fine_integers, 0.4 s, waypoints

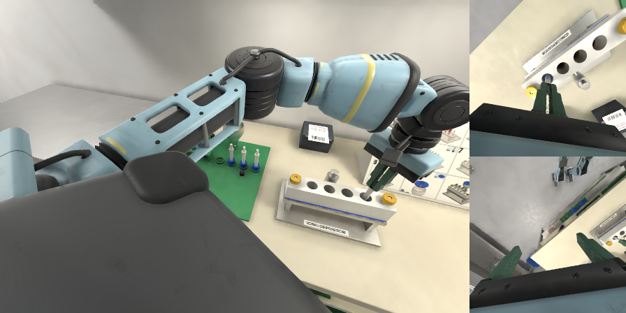R 348 -314 1305, 0 0 -100, 0 100 0, 110. L 559 53 1055, 0 0 -100, 32 95 0, 7. Base. Head 48 43. Camera 115 62 1409, 49 55 -68, 75 -67 0
34836,-31396,130470,12,31412,64,11000,55867,5282,105473,5065,30961,-42,681,0,0,0,8423,7444

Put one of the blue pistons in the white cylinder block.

34883,-31392,130449,12,31418,62,11000,55872,5271,105372,5070,30993,110,1752,-8,4,3,8409,7447
